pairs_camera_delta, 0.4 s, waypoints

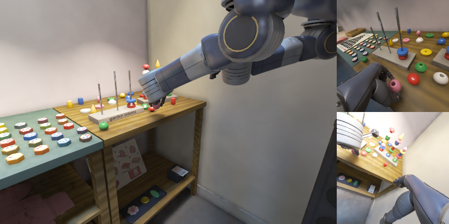R 269 -175 907, -1 95 32, -58 -27 77, 96, tips 15 -12 123, 21 106 124, 4 106 125, -13 107 122, -28 104 102. L -65 -40 943, -10 76 65, 97 -6 21, 23, tips 15 -20 124, 15 -71 125, 6 -45 63, -10 -42 56, -22 -41 52. Base. Camera 1172, 1 -95 -32

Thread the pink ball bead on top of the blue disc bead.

R: position x=+0 y=+0 z=+0 rotation rx=+0.1 ry=+0.0 rz=+0.1 | L: position x=-20 y=-86 z=-34 rotation rx=-0.1 ry=+2.6 rz=+0.8 grip=-15 thumb thumb_x=+1 thumb_y=-17 thumb_z=-4 index index_x=+2 index_y=+17 index_z=-4 middle middle_x=+0 middle_y=+0 middle_z=+0 ring ring_x=+0 ring_y=-2 ring_z=-1 little little_x=+0 little_y=+0 little_z=+0
